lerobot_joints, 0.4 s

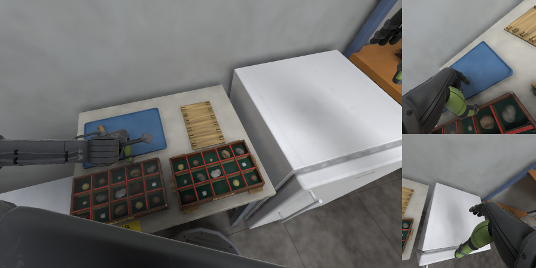R joints 95 58 -59 112 -105 98 -131, 471 -259 443, 0 0 -100, 100 0 0, 96, tips 15 -12 123, 21 106 124, 4 106 125, -13 107 122, -28 104 102. L joints 49 72 -91 127 15 -74 107, 360 325 60, -1 -1 -100, -86 -51 1, 38, tips 15 -11 124, 15 -83 125, 6 -44 74, -10 -40 66, -22 -39 59. Torso joints 462. Base. Head 12 56. Camera 92 15 658, 54 11 -83, 20 -98 0
{"right_j1.pos": 94.6, "right_j2.pos": 58.0, "right_j3.pos": -59.4, "right_j4.pos": 112.0, "right_j5.pos": -104.5, "right_j6.pos": 98.2, "right_j7.pos": -131.5, "right_grip.pos": 100, "right_thumb_x.pos": 14.9, "right_thumb_y.pos": -12.0, "right_thumb_z.pos": 123.1, "right_index_x.pos": 21.1, "right_index_y.pos": 105.6, "right_index_z.pos": 124.2, "right_middle_x.pos": 3.9, "right_middle_y.pos": 106.3, "right_middle_z.pos": 125.3, "right_ring_x.pos": -12.6, "right_ring_y.pos": 106.7, "right_ring_z.pos": 121.6, "right_little_x.pos": -28.1, "right_little_y.pos": 104.4, "right_little_z.pos": 102.2, "left_j1.pos": 48.6, "left_j2.pos": 71.9, "left_j3.pos": -91.3, "left_j4.pos": 127.1, "left_j5.pos": 14.7, "left_j6.pos": -73.8, "left_j7.pos": 107.2, "left_grip.pos": 39, "left_thumb_x.pos": 14.8, "left_thumb_y.pos": -10.7, "left_thumb_z.pos": 124.1, "left_index_x.pos": 15.2, "left_index_y.pos": -82.6, "left_index_z.pos": 125.5, "left_middle_x.pos": 6.3, "left_middle_y.pos": -43.8, "left_middle_z.pos": 73.8, "left_ring_x.pos": -9.7, "left_ring_y.pos": -40.0, "left_ring_z.pos": 65.8, "left_little_x.pos": -21.7, "left_little_y.pos": -39.1, "left_little_z.pos": 59.5, "t1.pos": 461.9, "forward.pos": 0.0, "left.pos": 0.0, "turn_left.pos": 0.0, "pan.pos": 11.7, "tilt.pos": 56.1}

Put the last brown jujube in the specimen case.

{"right_j1.pos": 94.7, "right_j2.pos": 57.9, "right_j3.pos": -59.4, "right_j4.pos": 111.9, "right_j5.pos": -104.5, "right_j6.pos": 98.2, "right_j7.pos": -131.5, "right_grip.pos": 100, "right_thumb_x.pos": 14.9, "right_thumb_y.pos": -12.0, "right_thumb_z.pos": 123.1, "right_index_x.pos": 21.1, "right_index_y.pos": 105.6, "right_index_z.pos": 124.3, "right_middle_x.pos": 3.9, "right_middle_y.pos": 106.3, "right_middle_z.pos": 125.3, "right_ring_x.pos": -12.6, "right_ring_y.pos": 106.7, "right_ring_z.pos": 121.6, "right_little_x.pos": -28.2, "right_little_y.pos": 104.3, "right_little_z.pos": 102.2, "left_j1.pos": 47.5, "left_j2.pos": 77.8, "left_j3.pos": -87.6, "left_j4.pos": 118.6, "left_j5.pos": 21.5, "left_j6.pos": -70.7, "left_j7.pos": 112.8, "left_grip.pos": 39, "left_thumb_x.pos": 14.9, "left_thumb_y.pos": -10.7, "left_thumb_z.pos": 124.1, "left_index_x.pos": 14.5, "left_index_y.pos": -83.1, "left_index_z.pos": 125.4, "left_middle_x.pos": 6.3, "left_middle_y.pos": -43.8, "left_middle_z.pos": 73.3, "left_ring_x.pos": -9.8, "left_ring_y.pos": -39.9, "left_ring_z.pos": 65.6, "left_little_x.pos": -21.4, "left_little_y.pos": -39.1, "left_little_z.pos": 59.1, "t1.pos": 461.7, "forward.pos": 0.1, "left.pos": 0.2, "turn_left.pos": 0.0, "pan.pos": 11.7, "tilt.pos": 56.1}
